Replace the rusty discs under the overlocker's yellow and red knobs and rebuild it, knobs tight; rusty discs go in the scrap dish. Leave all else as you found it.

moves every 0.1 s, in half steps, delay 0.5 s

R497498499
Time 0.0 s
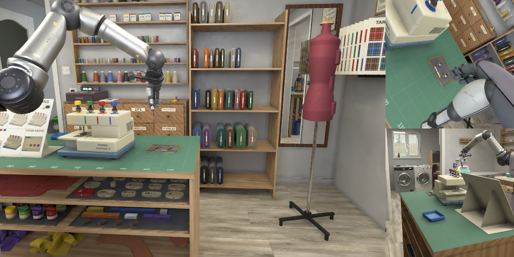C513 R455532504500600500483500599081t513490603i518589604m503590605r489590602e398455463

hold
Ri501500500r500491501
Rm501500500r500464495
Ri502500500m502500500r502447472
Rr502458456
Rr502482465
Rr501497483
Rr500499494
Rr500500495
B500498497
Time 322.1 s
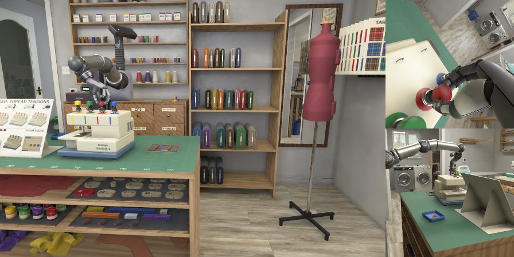C513 R387532559500600500600500502023t513521605i520557605m505557605r492534555e372487629

R504496503500550500500t502527489i498488496m499487495r500500498e543440530
R504496503498582501500t501521492i499490497m500489496r500500498
R504496503498608501500t500517495i499493498m500492497r500500498
R502496504499626503500t500513496i499495499m500494498r500501498e593426571
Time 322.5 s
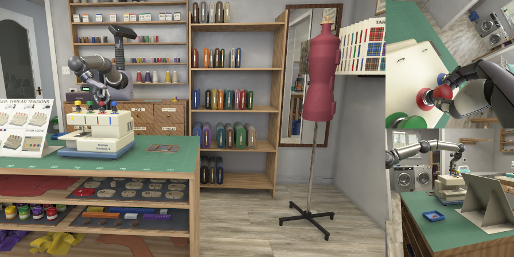C513 R387533559500600500600500503018t514524604i520554604m506555604r492534552e372488628

R502496504501632502500t500511497i499496499m500495498
R502498504500634500500t501509498i499497500m500496499r500501499e616480566
R500498504500632500500t501511497i499496499m500494498
R499498503498632501500t503517495i499494498m499491497r500501499
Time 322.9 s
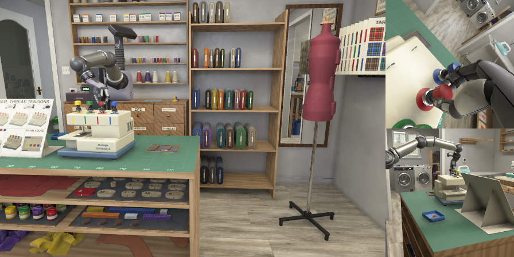C513 R387532559501600500596500472019t514524604i520555605m505556605r492534549e377479633

R499498503500632500500t504516496e624582539
R499498503498634501500
R499498503500634500500t505516495i499493498m500490496
R497498504498634501500
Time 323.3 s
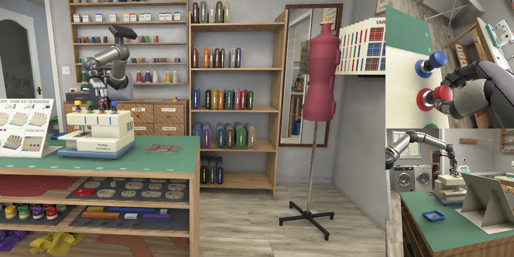C513 R387532559500600501550500413020t511522604i520555605m506556605r492535548e393469644

R497498504498636501500e510612463
R496498505498636501500t507514496i498494498
R497498506498632501500
R496498509498608501500t510514496m498487496
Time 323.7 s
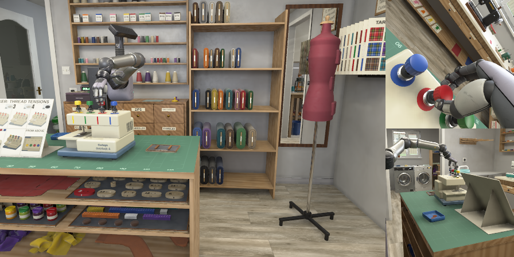C513 R388532559500600501476501403019t510524604i520555605m505557605r492536547e414479651

R494498510500576500500t512515495m498486495
R497496508500542500500
Rt513515496i498492498m499491497
hold
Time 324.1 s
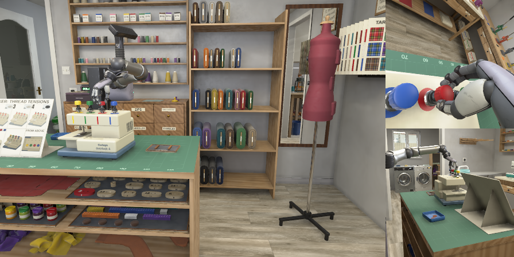C513 R388532558500600500415500447019t508524604i521554605m507559606r492536547e419498647

Rt514517495i498491498
R500498504t514515496i498492498
Rt512513496i498493498m500492497
Rt511510497i497494498m500495498
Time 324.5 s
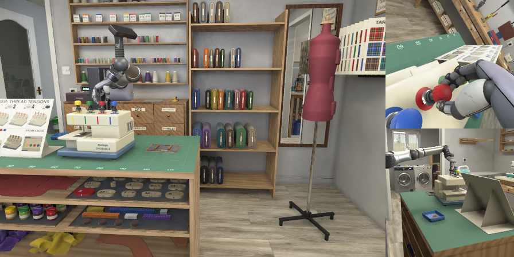C513 R387532559499600500401499486019t508524604i521555605m505556605r492536547e410501639

Rt506505499i499497499m500497499
Rt500501500i501500500m500499500
Rt500499500i500501500m500501500
Rt501498500i500503500m500503500
Rt501496500i499504500m500504500
Rt502491500i500508500m500508500r500499502
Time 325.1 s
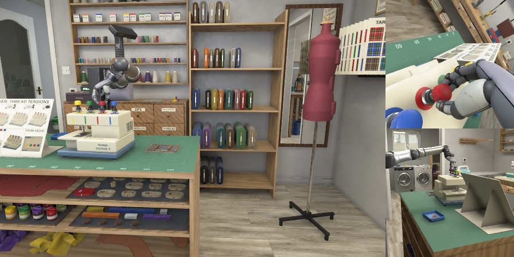C513 R387532559499600500401499486019t508524604i520555605m505556605r492536547e409501638

Rt503492501i499507500m500506500r500498505
Rt504495501i499504500r500498505
Ri499500500r500499505
Rt502500500m501500500r500500504
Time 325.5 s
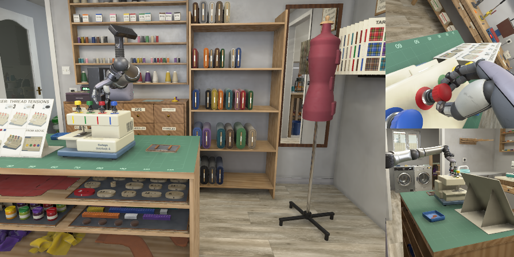C513 R387532559499600500401499487024t507522604i521558605m505558606r492536547e409501638

R499490503r500500503
R499476503t501500500
R499458507499494498500
R498438514499482498500e516478519
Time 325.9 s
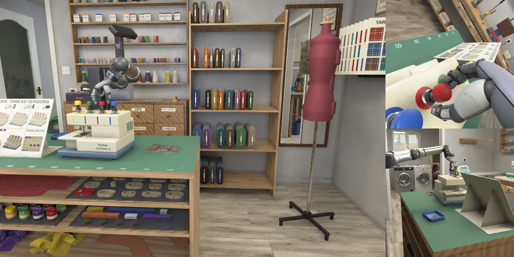C513 R387532559499600500401500487039t511514605i520565605m505565606r492534552e409501638

R496426527499458498500e547474543
R494422544500430500500
R492424558498410501500
R489428566499398503500
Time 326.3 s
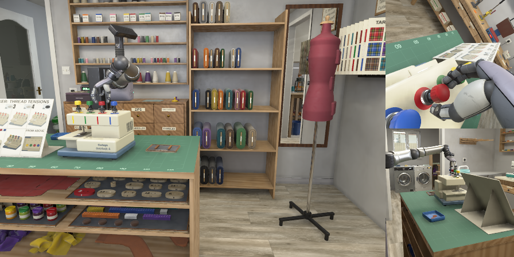C513 R387530559499600500401500487038t512514605i520564605m506565606r492534555e408500638

R489436562499406503500
R487450549499424503500e514430570
R491468534499448503500
hold
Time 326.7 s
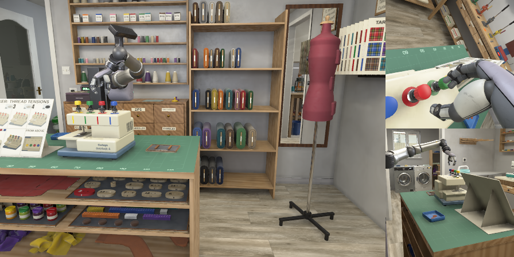C513 R387519563501600500408501461038t512514605i520564605m506565606r492534555e415495644

hold
hold
R499498503
hold
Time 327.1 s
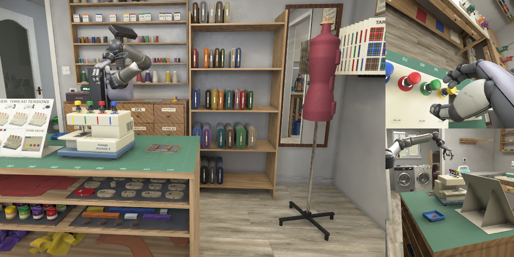C513 R386509572501600500439500421038t512514605i520564605m506565606r492534555e423482660

hold
hold
R498498501
R497500499
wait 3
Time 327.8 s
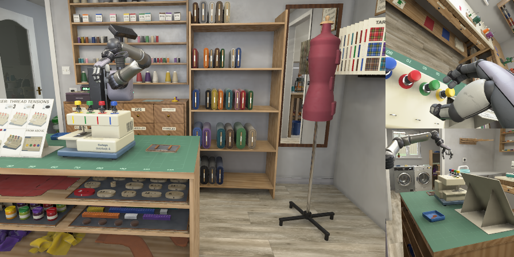C513 R385508574500600500446500416038t512514605i520564605m506565606r492534555e423479663

hold
hold
hold
hold
hold
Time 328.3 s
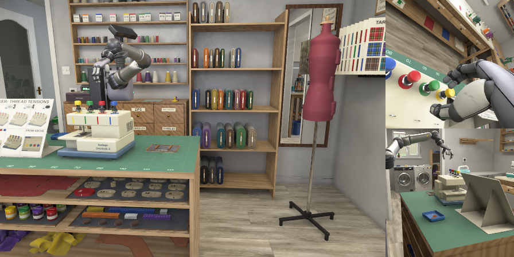C513 R385508573500600500446500416038t512514605i520564605m506565606r492534555e423480663

hold
hold
hold
hold
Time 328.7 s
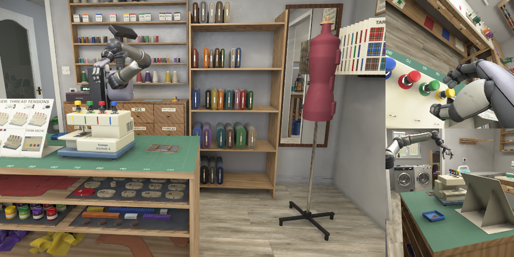C513 R385508573500600500446500416038t512514605i520564605m506565606r492534555e423480662

hold
hold
hold
hold
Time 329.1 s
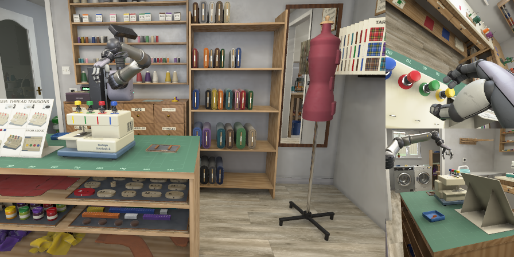C513 R385508573500600500446500416038t512514605i520564605m506565606r492534555e423480662

done
